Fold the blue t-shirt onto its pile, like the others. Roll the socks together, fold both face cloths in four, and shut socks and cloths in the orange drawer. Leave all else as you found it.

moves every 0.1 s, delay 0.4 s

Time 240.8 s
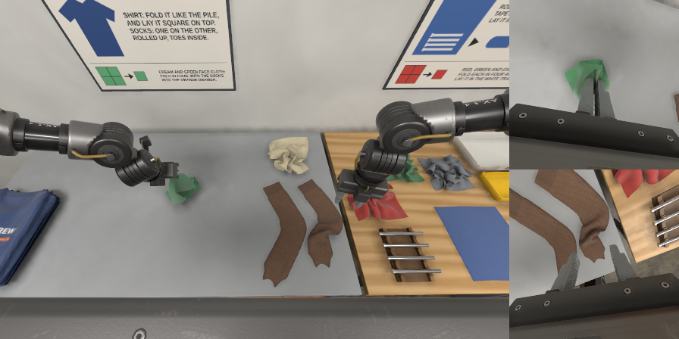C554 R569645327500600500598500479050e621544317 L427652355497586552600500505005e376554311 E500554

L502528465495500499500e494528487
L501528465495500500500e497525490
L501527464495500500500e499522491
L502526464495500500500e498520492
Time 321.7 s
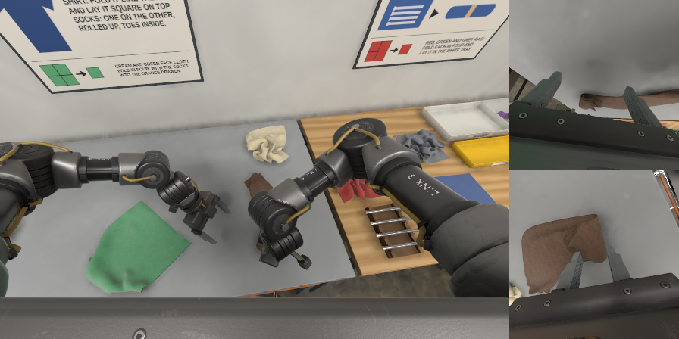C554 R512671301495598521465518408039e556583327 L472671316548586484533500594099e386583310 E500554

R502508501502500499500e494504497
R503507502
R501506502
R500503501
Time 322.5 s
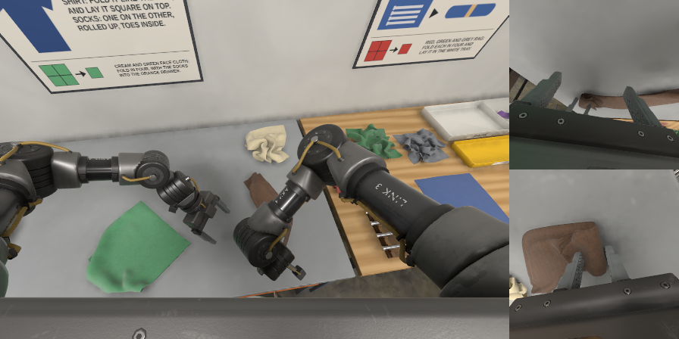C554 R511679301501594534467533412036e537583322 L472671316547587484533500594099e386583310 E500554

R500501500
R500501500
R500501500
R500501500
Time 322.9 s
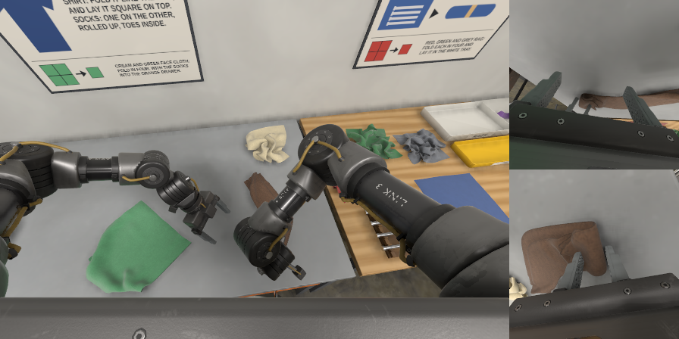C554 R512679301501594534467533412036e538584323 L472671316548586484533499594099e386583310 E500554

hold
hold
R500500501500500500495
hold
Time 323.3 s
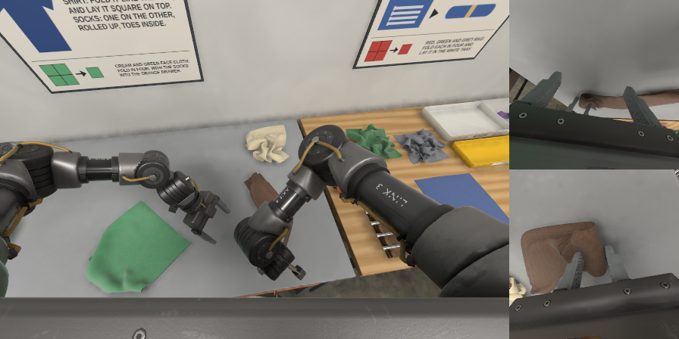C554 R512679301501594534467533411036e538584323 L472671316548586484533499594099e386583310 E500554

R501501502500500500490
R501501503
R501501503500500500496
R501501502
R501501502500500500495
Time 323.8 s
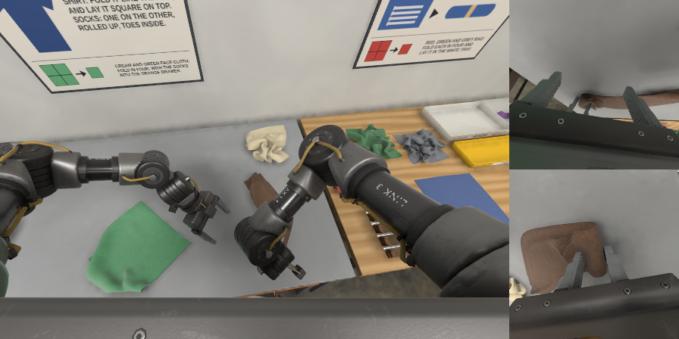C554 R512680301501594534467533411034e538584323 L472671316548586484533499594099e386583310 E500554

R501501503
R502501503500500500495
R502501503
R501501502500500500494
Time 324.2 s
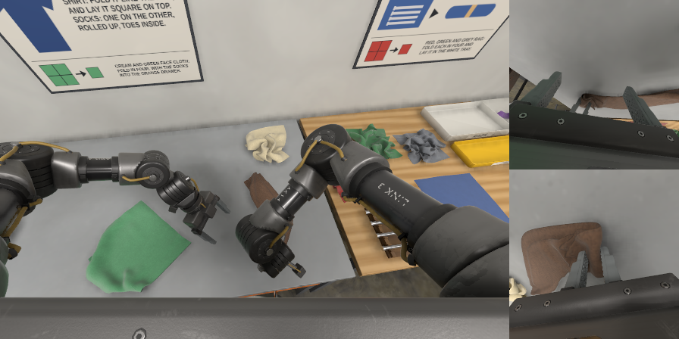C554 R512680303501594534467533411022e540584323 L472671316548586484533500594099e386583310 E500554

R501500503500500500494
R501500503
hold
hold
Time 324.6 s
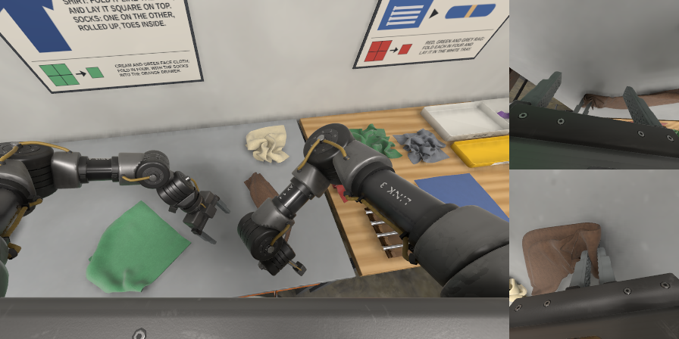C554 R513681304502594534467533411013e541584324 L472671316548586484533499594099e386583310 E500554

hold
R501501500
hold
hold
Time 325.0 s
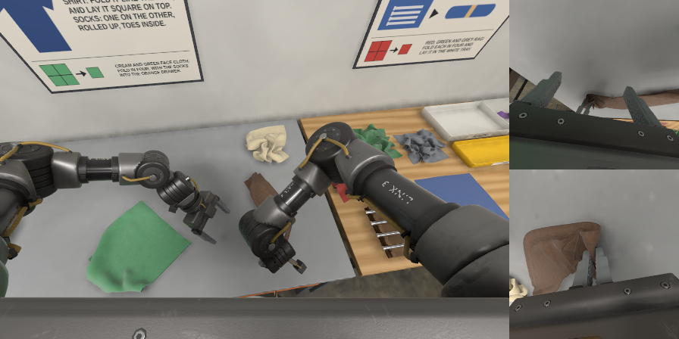C554 R513680305502594534467533411007e542583324 L472671316548586484533499594099e386583310 E500554

hold
R501496500495500502500
R501492500491499503500
R500490502490499504500
R501490502490499504500
R501490502489498504500
R500491503488497503500
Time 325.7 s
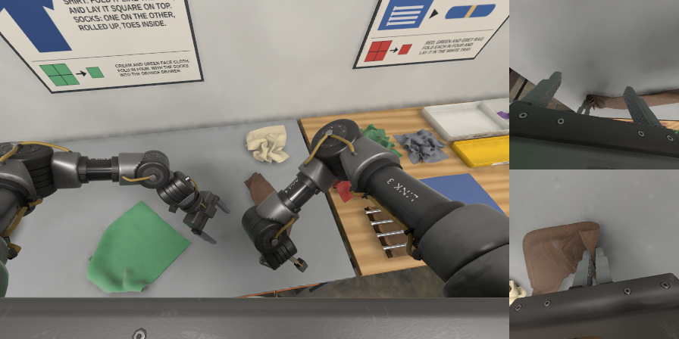C554 R513679305500595530467528410007e545582325 L472671316548586484533499594099e386583310 E500554

R501491505488496503500
R503491506488496503500
R503493506488496504500
R502496507488496504500
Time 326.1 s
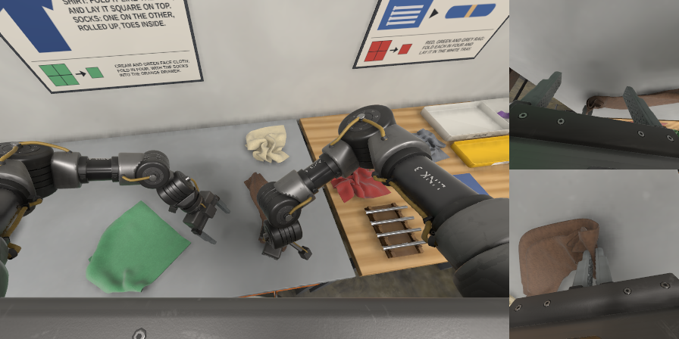C554 R514675306495599514468512406007e558577329 L472671316548586484533499594099e386583310 E500554

R503498509487496503500e515494500
R503499509487495502500e509493501
R502500510487494502500
R502501511486495502500
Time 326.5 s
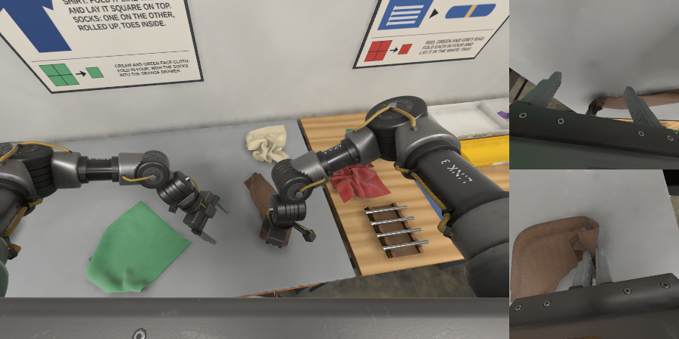C554 R514672308490599496474493404007e570572331 L472671316548586484533500594099e386583310 E500554

R502501511486495502500
R502501510487495502500
R501502509488495501500
R500503508489495500500
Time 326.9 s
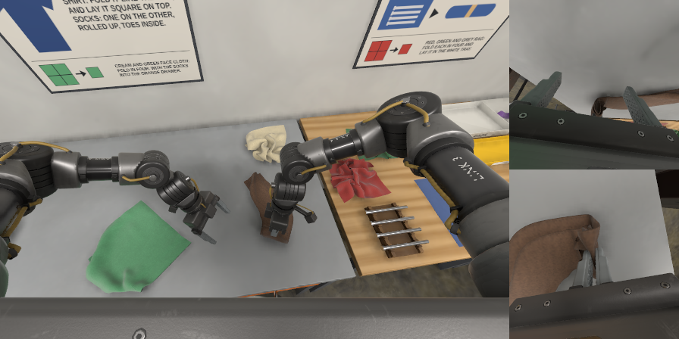C554 R515672313488596475482473405007e575570331 L472670316548586484533499594099e386583310 E500554

R501505508490495500500
R501507508491496500500
R501508507491496499500
R500508506491496499500
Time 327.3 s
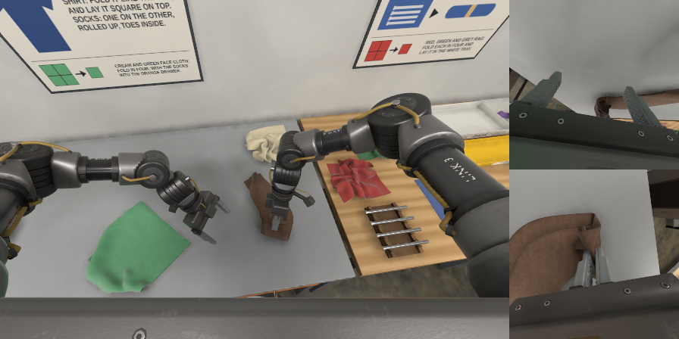C554 R516672317489589456490455411007e571571331 L472670316548587484533500594099e386583310 E500554

R499504504494497500500
hold
hold
R501501499
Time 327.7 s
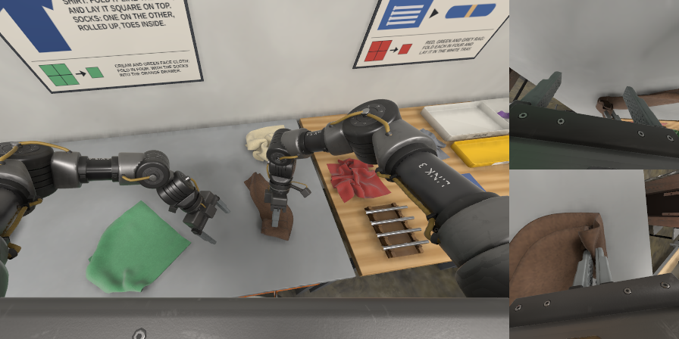C554 R516675320493582443495442419007e559574330 L472670316547587484533500594099e386583310 E500554

hold
hold
R499500500
hold
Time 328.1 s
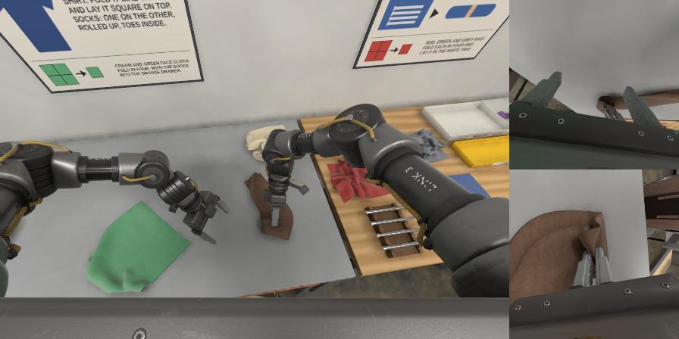C554 R516676321494579440497439421007e553576329 L472670316548586484533499594099e386583310 E500554

hold
hold
R500501502
R500502505
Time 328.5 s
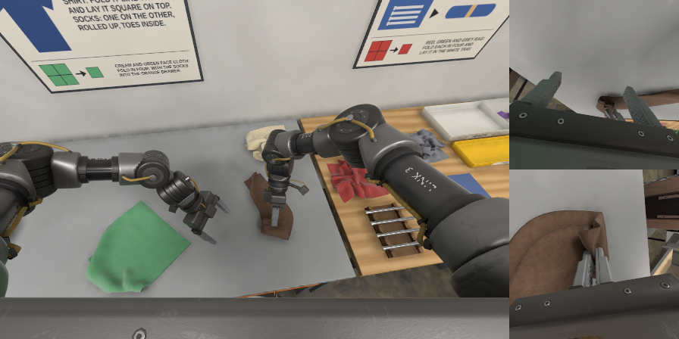C554 R516676321494580440497439420007e553576329 L472671316548586484533500594099e386583310 E500554

R500502506
R500501505501500500505
R501500504
R501499504500500500503
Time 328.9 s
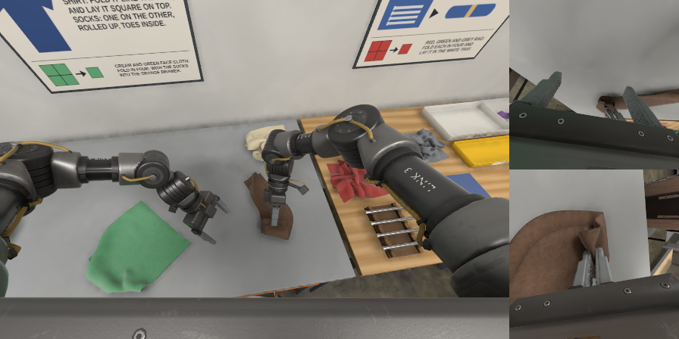C554 R516677322494579440496439421007e553576329 L472670316548586484533500594099e386583310 E500554

R501499503
R500498503500500500504
R500497505
R500497507500500500504
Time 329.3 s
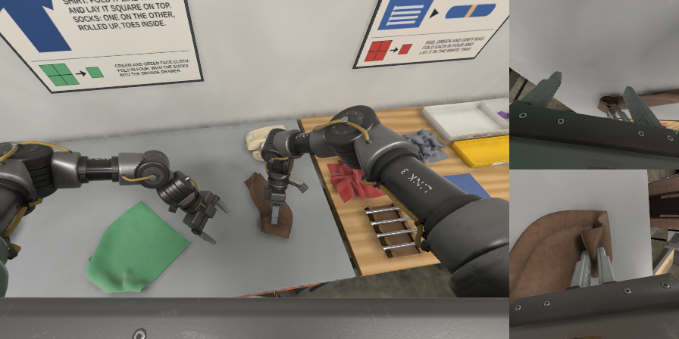C554 R516677324494580440496440420014e551577328 L472670316548586484533500594099e386583310 E500554

R500497506
R501495505501500500504
R501493503503500500500
R501489502506500500504
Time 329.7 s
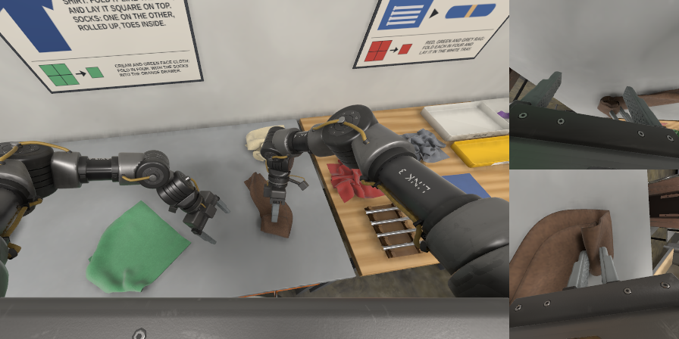C554 R516676326494580440496440420022e550576328 L472670316548586484533500594099e386583310 E500554

R500486502508500501500
R500486501509501501503
R500489499512501500500
R500492497515500500503
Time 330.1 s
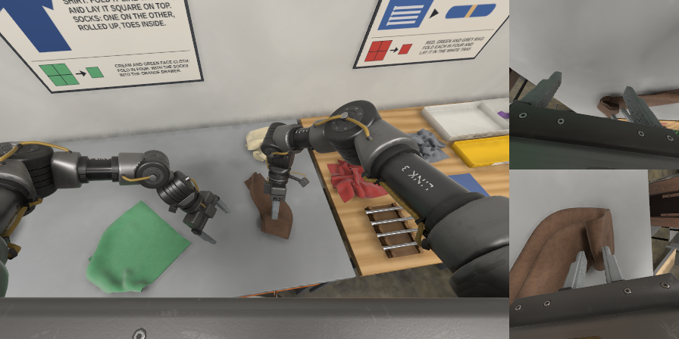C554 R516673328494582443497442418030e551574329 L472671316548586484533500594099e386583310 E500554

R499492494516500500500
R499493491516500500504
R500495490517500500500
R499497490517500500500
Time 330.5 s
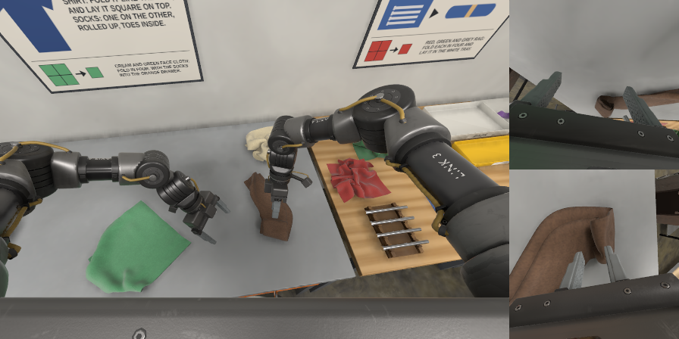C554 R516668328493590457496457410036e562567332 L472670316548586484533500594099e386583310 E500554

R500500490517501499500
R500501490517500499504
R499502491517500499500
R499503491517500499500
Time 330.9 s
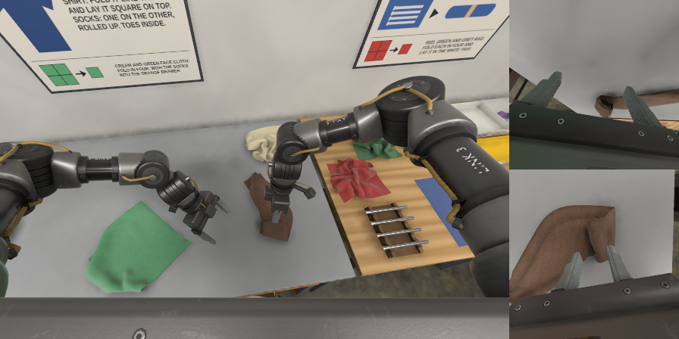C554 R516666325493597478496478403040e571563333 L472670316548586484533500594099e386583310 E500554

R500504491517500499500
R500504492516500499500
R499503495510500499500
R499501498504500500503
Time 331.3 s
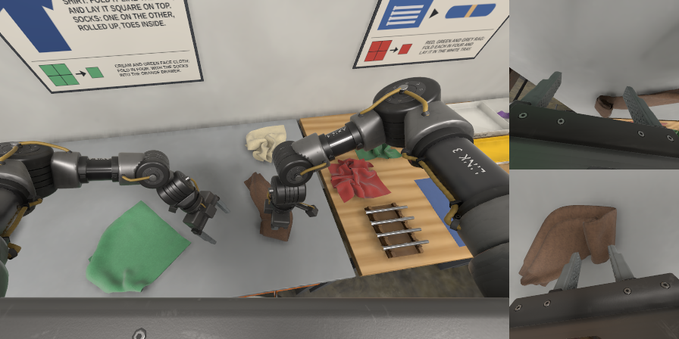C554 R516666320493599508496507400044e570564333 L472670316548586484533500594099e386583310 E500554

R501500500
hold
hold
hold
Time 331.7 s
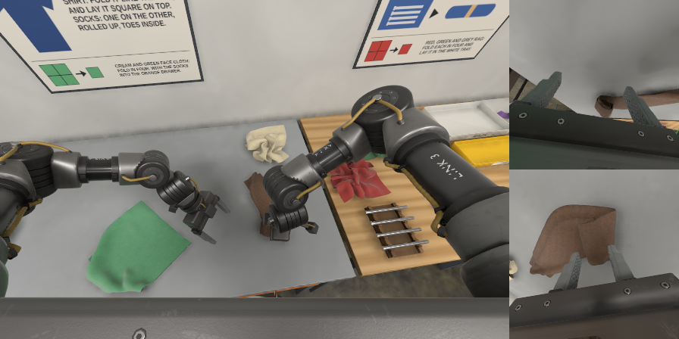C554 R516667317494596526496526403044e562568332 L472670316548586484533499594099e386583310 E500554

hold
L501500500 B500500501
R501500500 B500500502
R502500500 L502500500 B500500504
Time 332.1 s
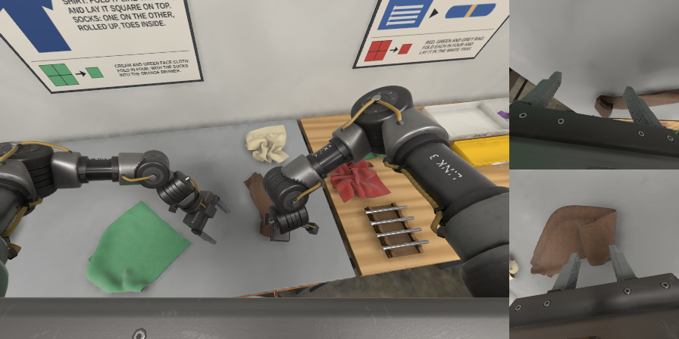C554 R516667317494596526496526404047e562568332 L472670316548586484533500594099e386583310 E500554

R502500499 L502500500500501500500 B500500507
R503500499500501500500 L502500501 B500500509
R504500499 L503500501500501500500 B500500511
R505500499500502499500 L506499501500502500500 B500500513
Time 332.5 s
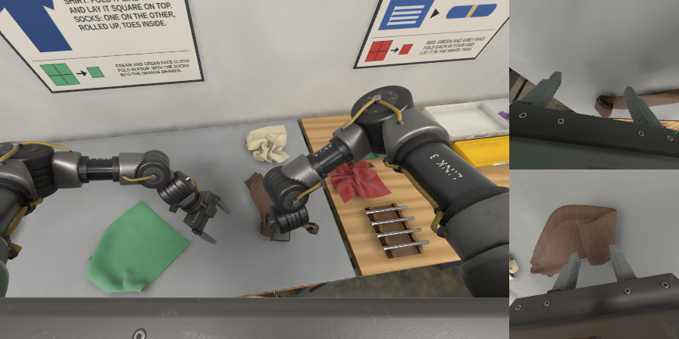C554 R516667317494596526496526404047e562568332 L472671316548586484533500594099e386583310 E500554

R507500499500502500500 L507499502500502500500 B500500515
R508500498500502500500 L508500503500502500500 B500500516
R509500498500503500500 L510500502500503500500 B500500517
R510500497500504500500 L511500502500503500500 B500500519
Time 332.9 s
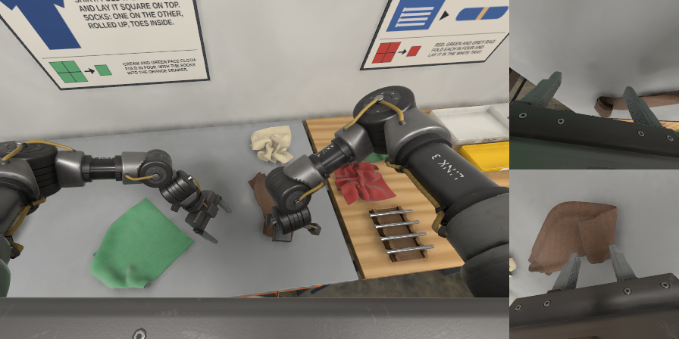C554 R518667317494596526495526404047e564568332 L474671316547586483535500594099e388583312 E500554

R511500497500504500500e505497501 L511500503500503500500 B500500520
R512500497500503500500 L512499503500504500500 B500500522
R513499497500503500500 L513500502500504500500 B500500522
R513500496500504500500 L514500502500504500500 B500500523
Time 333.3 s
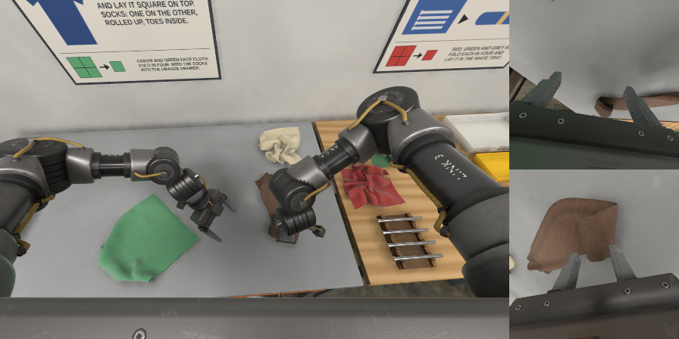C554 R521667316495596527491526404047e566568331 L478671317547586481538500592099e392583314 E500554

R514500496500505500500 L515500502500504500500 B500500523
R515500495500505500500 L515500502500504500500 B500500524
R515500495500504500500 L516500502500505500500 B500500524
R515500494500504499500 L516500501501505500500 B500500524
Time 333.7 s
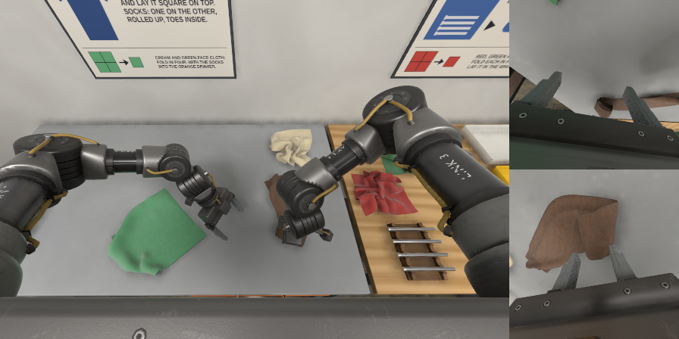C554 R526668315497596527486526404047e568568332 L482671319546586479543500590099e398584316 E500554

R515500494500505499500 L516500501501504500500 B500500523
R514500494500505500500 L516499501500504500500 B500500522
R514500494500504500500 L515499501500505500500 B500500521
R514500494500504500500 L515500501500505500500 B500500521
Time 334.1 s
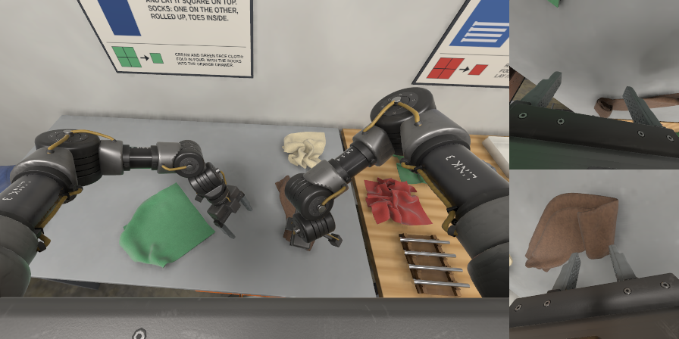C554 R533668313499596527479526406047e573569331 L490671320544586475550500587099e406584320 E500554

R513500494500504500500 L515500500500504500500 B500500520
R512500494500504500500 L514500500500504500500 B500500519
R511500494500504500500 L513500500500504500500 B500500517
R511500494500504500500 L513500500500503500500 B500500515
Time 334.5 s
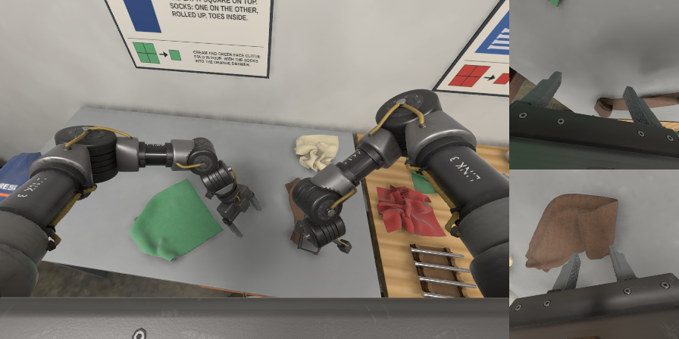C554 R539668311501596527472526408047e576569331 L497671320542586472556499583099e414584323 E500554

R511500494500504500500e502499500 L512500499500503500500 B500500513
R510500495500503500500 L510500499500503500500 B500500511
R507500496500502500500 L509500499500503500500 B500500509
R506500496500502500500 L507500499 B500500508
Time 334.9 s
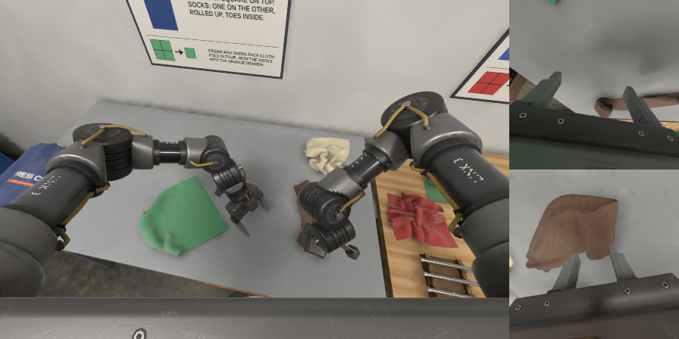C554 R545668308502596527467526409047e579570330 L503671320540586470561500580099e422584324 E500554

R505500496500502500500 L506499499500502500500 B500500506
R504500497 L505500499e509496503
R504500498500501500500 L505500500500501500500e507496502
R504500498 L504500500
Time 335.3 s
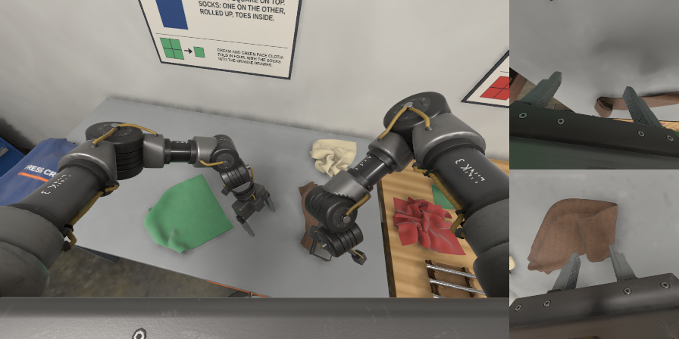C554 R548668306503596527463526411047e580570330 L507671320539586468564500577099e427584325 E500554

R502500498499501500500
R501500499 L501500499501501500500
hold
L500499500500500500500
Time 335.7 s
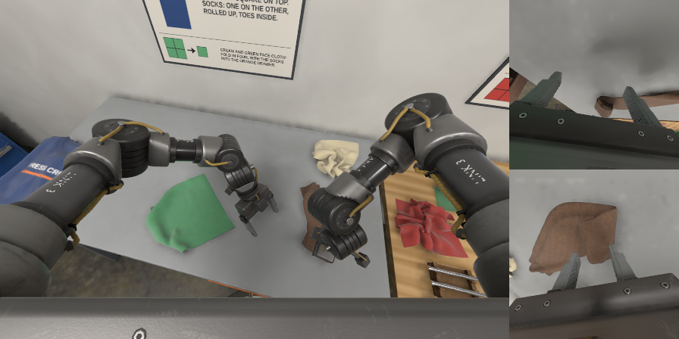C554 R550668305504596527461526412047e580571330 L509671320538586467565500576099e430583325 E500554

hold
hold
R498506496498502500500
R497512491497504499500
R497513492497504499500
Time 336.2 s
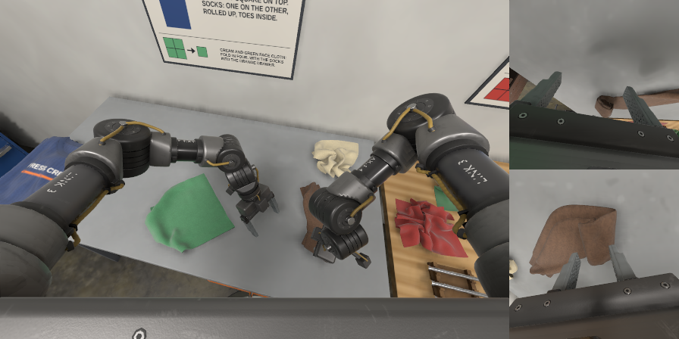C554 R551668305504596526460525412047e582571330 L510671320538586467566499575099e431583325 E500554

R497512494497503500500
R499512496498502500500
R500511498499501500500e509513494
R500510499e511515493
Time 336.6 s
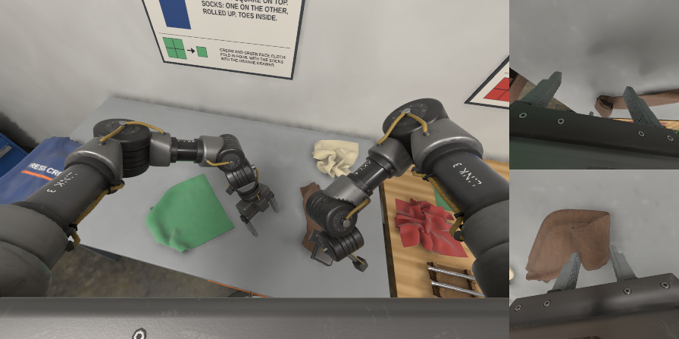C554 R550671302506597523457523413047e580573330 L510671320538586467566499575099e430583325 E500554

R500509499e510513493
R500509500e507510494
R500508500
hold
